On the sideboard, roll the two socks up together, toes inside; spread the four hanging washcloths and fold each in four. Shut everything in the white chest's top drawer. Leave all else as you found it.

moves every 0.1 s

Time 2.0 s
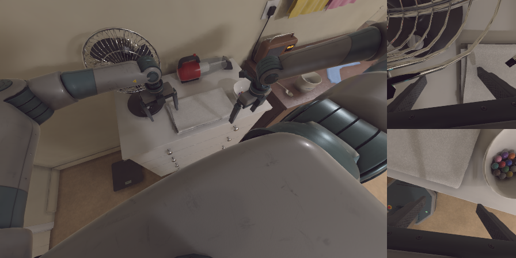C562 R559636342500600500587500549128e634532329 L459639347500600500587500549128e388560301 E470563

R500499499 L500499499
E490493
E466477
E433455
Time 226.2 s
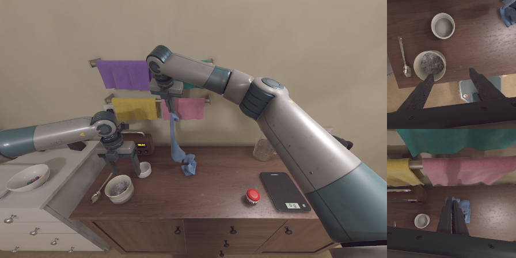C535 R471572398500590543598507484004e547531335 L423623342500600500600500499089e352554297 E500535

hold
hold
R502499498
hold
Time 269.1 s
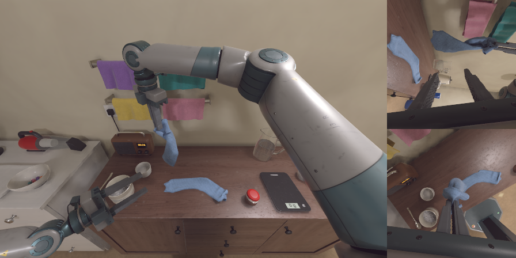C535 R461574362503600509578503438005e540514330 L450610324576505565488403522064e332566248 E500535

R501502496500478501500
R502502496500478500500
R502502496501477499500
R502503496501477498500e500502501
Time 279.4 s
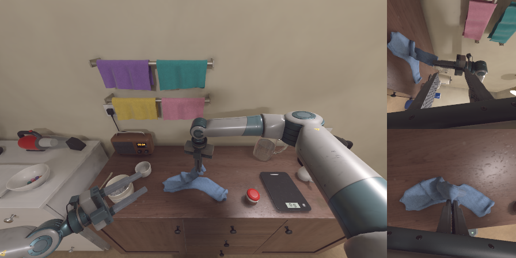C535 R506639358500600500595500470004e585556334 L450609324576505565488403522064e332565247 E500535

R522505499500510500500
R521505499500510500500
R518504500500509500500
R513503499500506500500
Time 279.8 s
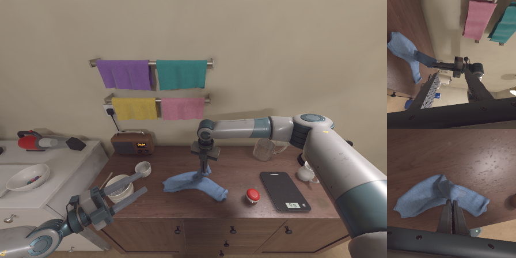C535 R512641358500600500591500459004e591558332 L450609324576505565488403522064e331565247 E500535

R507501499500504500500
hold
hold
hold
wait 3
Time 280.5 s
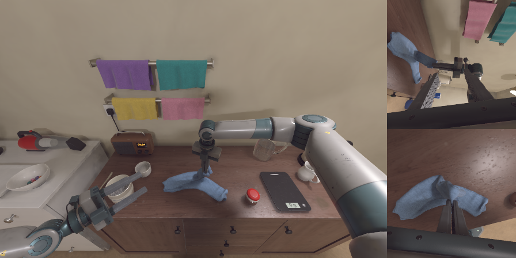C535 R513641358500600500590500457004e593558332 L450609324576505565488403522064e331565247 E500535

R504501497501501501500
R506504495501502501500
R509507491500504500500
R511509489500505500500
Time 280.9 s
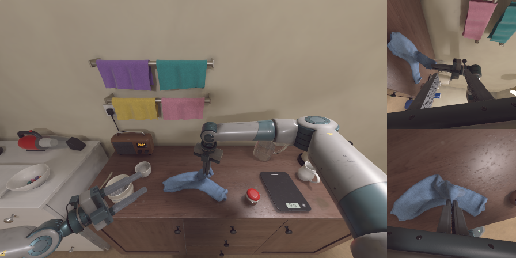C535 R515643356500600500589500454004e595559331 L450609324576505565488403522064e331565247 E500535

R512510488500506500500
R513511488500506501500
R513511487500505500500e511504495
R513511487500505500500
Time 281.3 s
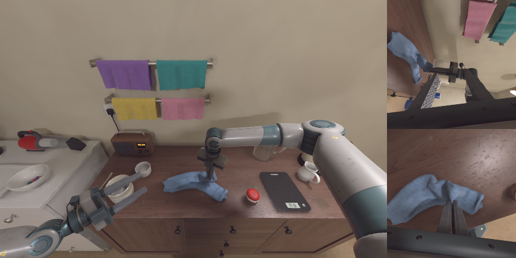C535 R520648352500600501585500448004e599562329 L450610324576505565488403522064e331565247 E500535

R512510487500505500500
R512511487500506500500
R512511487500506500500
R512512487500505500500
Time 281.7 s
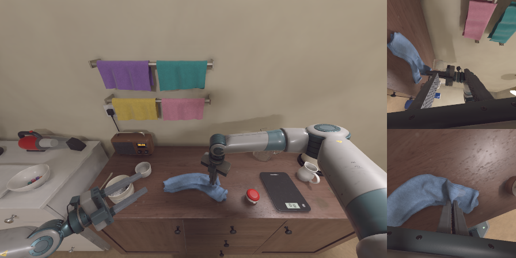C535 R524652347500600501581500442004e603564327 L450610324576505565488403522064e331565248 E500535

R511512487
R510512487500502500500
R509512486
R508513485500502500500
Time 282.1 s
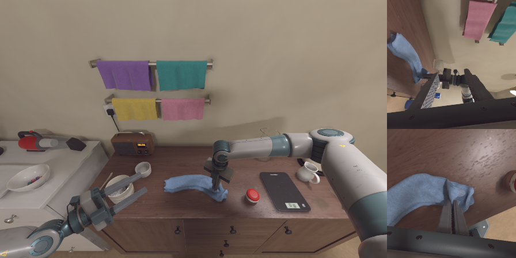C535 R527657343500600501580500440004e607567325 L449610324576505565488403522064e331565248 E500535

R508513486
R508513486
R508513487500501501500
R508512486
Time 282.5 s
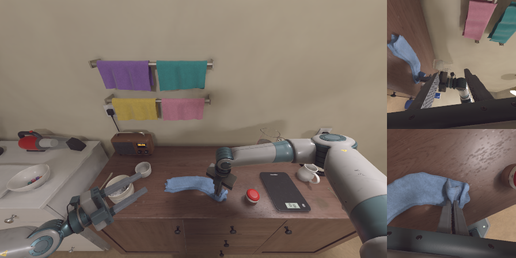C535 R529662338500600501579501439004e609571323 L449610324576505565488403522064e331565248 E500535

R507510489500501500500
R506507491
R503504495500501500500
hold
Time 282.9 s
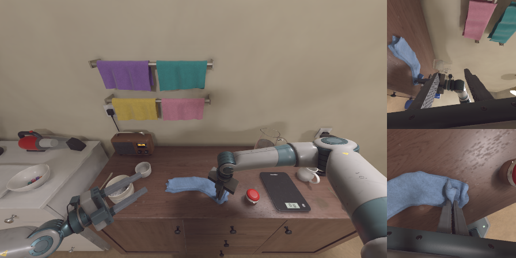C535 R531665335500600501578501438004e611573321 L449610324576505565488403522064e331565248 E500535

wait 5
R500500499
hold
hold
hold
R502496500500500500540
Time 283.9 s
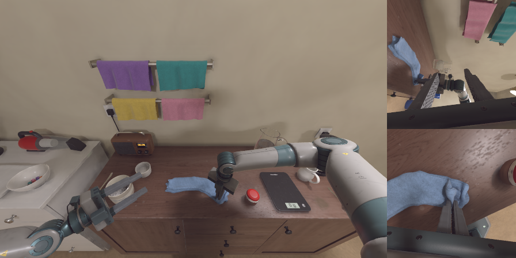C535 R531665335500600501578501438004e611573321 L449610324576505565488403522064e331565248 E500535

R502493500500500500540
R503489501500500500540e502490501
R504488502500500500536
R507491504
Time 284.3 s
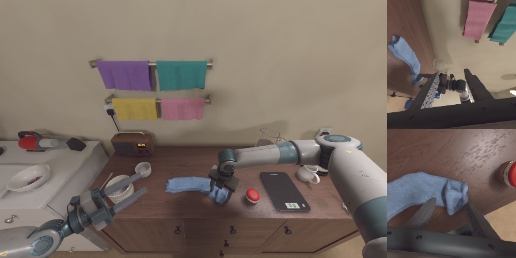C535 R532661336500600501578501438080e612570321 L449610324576505565488403522064e331565248 E500535

R510495506
R512499508
R513501509
R513502508
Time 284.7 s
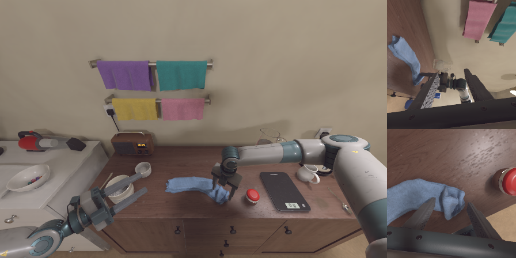C535 R535661339500600500578501438080e614569320 L449610324576505565488403522064e331566248 E500535

R512503508
R509507505
R505510503
R502510500
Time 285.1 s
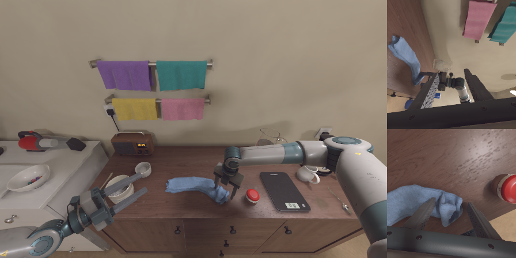C535 R538664341500600500578500438080e616570318 L449610324576505565488403522064e331566248 E500535

R501508500
hold
hold
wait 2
R501500499
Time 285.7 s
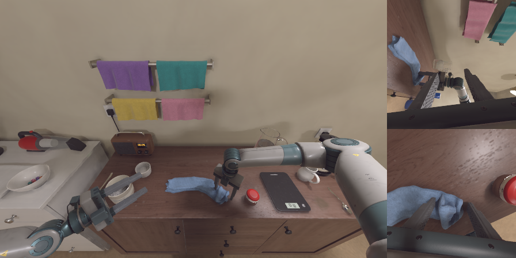C535 R538666341500600501578501438080e616572318 L449610324576505565488403522064e331566248 E500535

R501501499
R501502499
R500502499
R500502499
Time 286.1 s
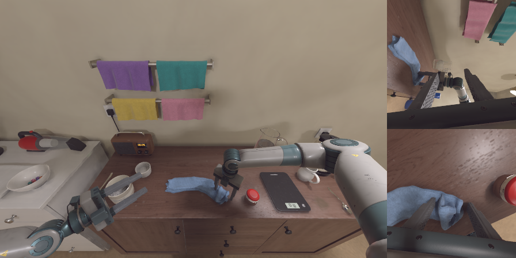C535 R538667341500600500578501438080e616572318 L449610324576505565488403522064e331566248 E500535

R501502499
R501502499
R501502499
R501502500
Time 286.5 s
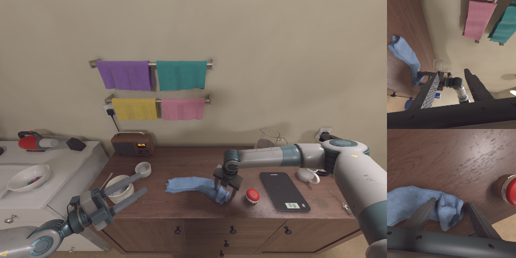C535 R538668341500600500578500438080e616573318 L449610324576505565488403522064e331566248 E500535

R501502500
R501502499
R500502499
hold
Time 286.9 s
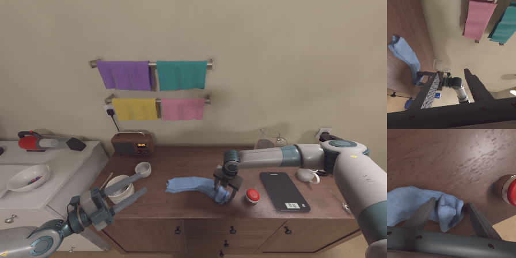C535 R538668341500600501578501438080e616573318 L449610324576505565488403522064e331566248 E500535

hold
R501500499
hold
hold
R501500499499500500497
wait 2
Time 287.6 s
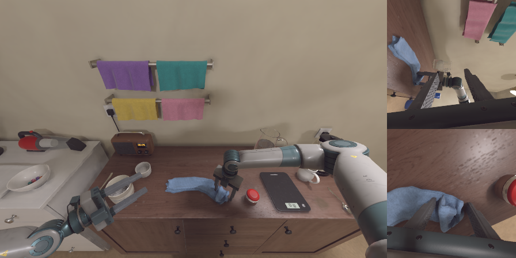C535 R538668341499600500578501438077e616573318 L449610324576505565488403522064e331566248 E500535

R501500499500500499497
hold
R501500499500500500497
hold
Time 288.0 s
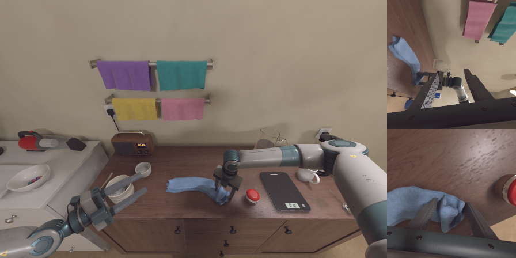C535 R538668341500600500578500438071e616573318 L449610324576505565488403522064e331566248 E500535

R501500499500500500497
hold
R501500499500500499497
hold
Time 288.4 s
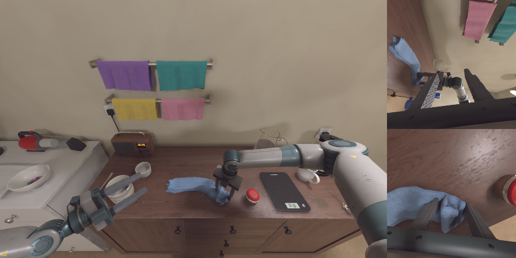C535 R538668341500600500578500438065e616573318 L449610324576505565488403522064e331566248 E500535

R501500499500500500497
hold
R501500499500500500497
hold
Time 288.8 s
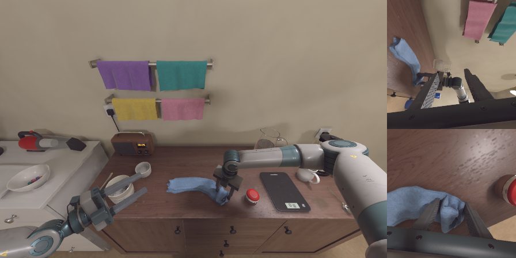C535 R538668341500600500578501438060e616573318 L449610324576505565488403522064e331566248 E500535

R501500499500500500497
hold
R501500499500500500497
hold
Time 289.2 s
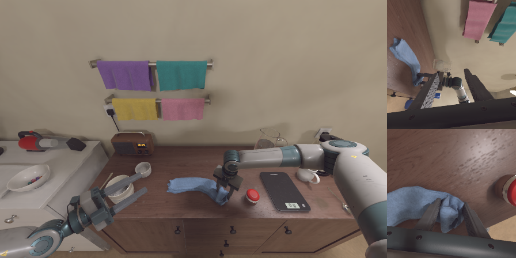C535 R538668341500600501578501438054e616573318 L449610324576505565488403522064e331566248 E500535

R501500499500500500497
hold
R501500499500500500497
hold
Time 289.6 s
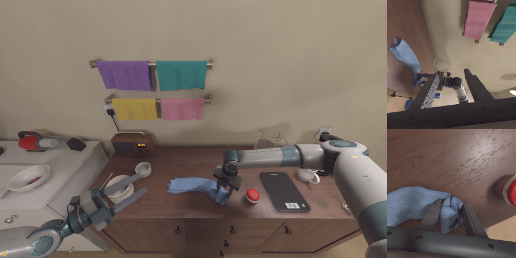C535 R538668341499600501578501438048e616573318 L449610324576505565488403522064e331566248 E500535

R501500499500500499497
hold
R501500499500500500497
hold
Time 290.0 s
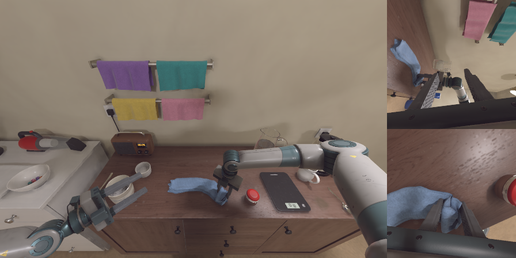C535 R538668341500600501578501438042e616573318 L449610324576505565488403522064e331566248 E500535

R501500499500500500497
hold
R501500499499500500497
hold
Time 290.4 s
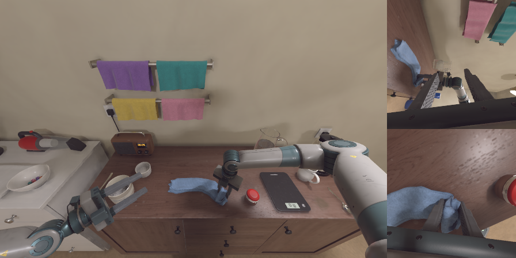C535 R538668341500600500578500438037e616573318 L449610324576505565488403522064e331566248 E500535

R501500499500500500497
R501501499
R501501499500500500497
hold
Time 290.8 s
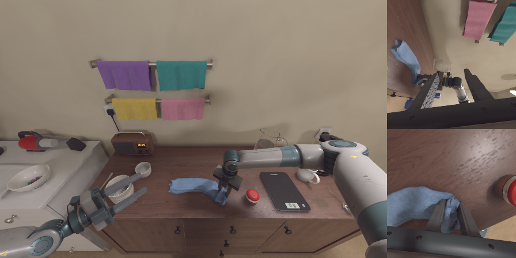C535 R538668341499600500578501438031e616574318 L449610324576505565488403522064e331566248 E500535

R501501499500500500497
hold
R501501499500500499497
R501502499
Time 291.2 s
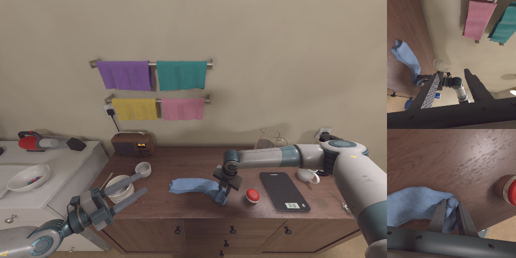C535 R538668342500600501578500438026e616574318 L449610324576505565488403522064e331566248 E500535

R501502499500500500497
hold
R502501498500500500497
hold
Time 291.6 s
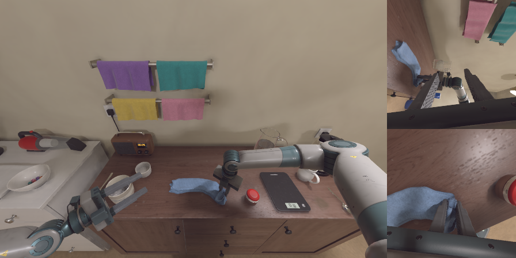C535 R538668342499600501578501438021e616574318 L449610324576505565488403522064e331566248 E500535

R502502499499500499497
hold
R501502499500500500497
hold
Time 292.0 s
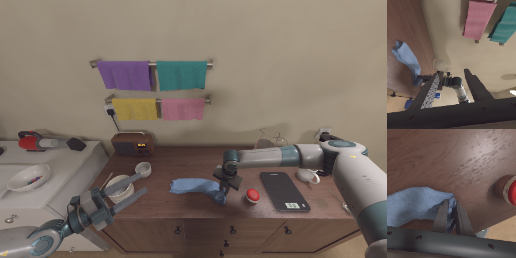C535 R538668342500600501578501438016e616574318 L449610324576505565488403522064e332566248 E500535

R502501498500500500497
hold
hold
R501502499
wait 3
L501500499499500500500
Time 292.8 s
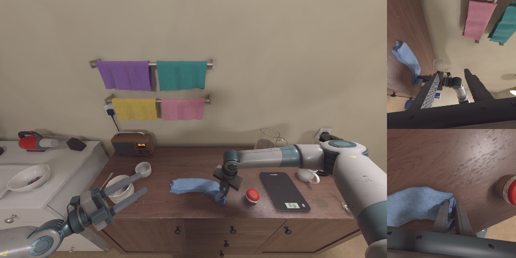C535 R538668342500600500578501438015e616574318 L449610324576505565488403522064e331566248 E500535

L502502499497500499500
L503504499494500498500
L504507500492500497500
L504509500490499496500
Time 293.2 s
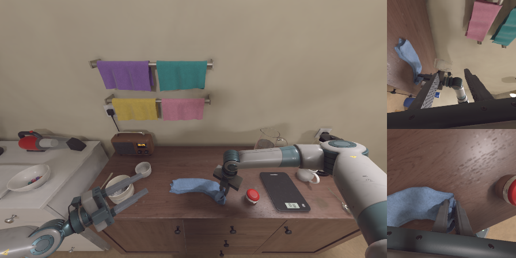C535 R538668342500600500578501438015e616574318 L450612324576508564485405528064e332566248 E500535

L504511500487499495500
L506514499484499493500
L507516498482499492500
L508518497480499491500
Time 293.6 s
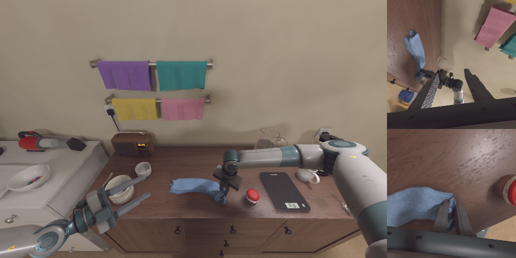C535 R538668342500600500578501438015e616574318 L452617324576513563478414545064e332568250 E500535

L509519496477499491500
L511520494475499490500
L513520492473499488500
L514521490471499487500
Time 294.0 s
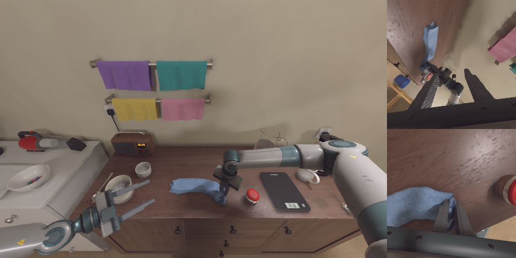C535 R538668342500600500578501438015e616574318 L455624322578522559467435568064e333570254 E500535

L515521488468499486500
L518520485466498486500
L520519483464498485500
L521517480462498484500
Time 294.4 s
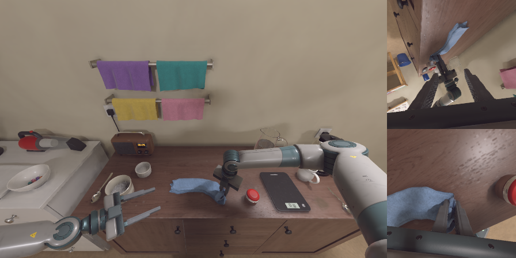C535 R538668342500600500578501438015e616574318 L461632317581531549457475587064e335574258 E500535

L523515478460498483500
L524512475458498483500
L527507474456498482500
L528502473454498482500
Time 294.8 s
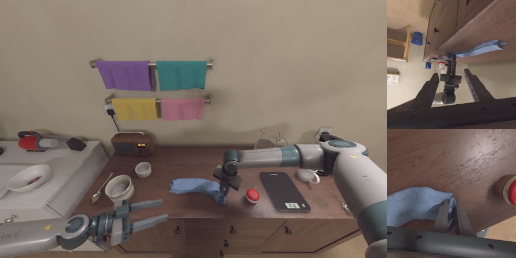C535 R538668342500600500578501438015e616574318 L469637309588535534455531584064e337579262 E500535

L529498471453498482500
L529492471452498481500
L529486472450499481500
L529480475449499480500e510516515
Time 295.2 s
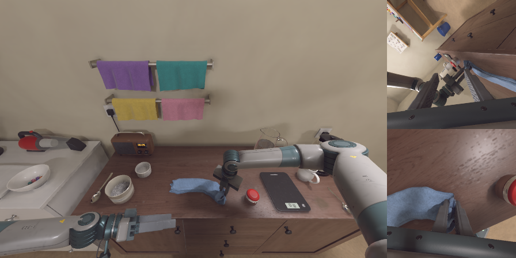C535 R538668342500600500578501438015e616574318 L480635299595528516467582546064e340585266 E500535

L528475478448500480500e511515516
L527470481447500480500
L525465485446501480500
L523461490446502479500
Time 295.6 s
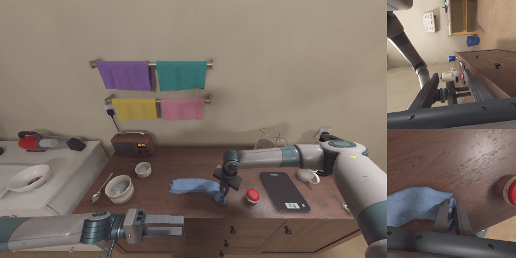C535 R538669341500600500578501438015e615574318 L489625292599510502490598483064e344590271 E500535

L520458496446502478500e513518514
L517456502445503478500e514518513
L514456509445504478500e514517513
L510456515445505477500e515518512
